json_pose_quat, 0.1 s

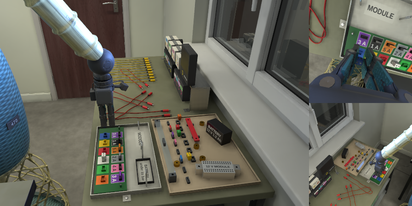R 496 117 87, 0 0 -100, 31 -95 0, 17. Base. Camera 804 -604 620, -15 84 -51, 98 18 0
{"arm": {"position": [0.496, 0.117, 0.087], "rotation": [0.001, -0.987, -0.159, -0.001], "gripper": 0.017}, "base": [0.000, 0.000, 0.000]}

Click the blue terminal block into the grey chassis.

{"arm": {"position": [0.493, 0.117, 0.061], "rotation": [0.002, -0.987, -0.159, 0.001], "gripper": 0.000}}
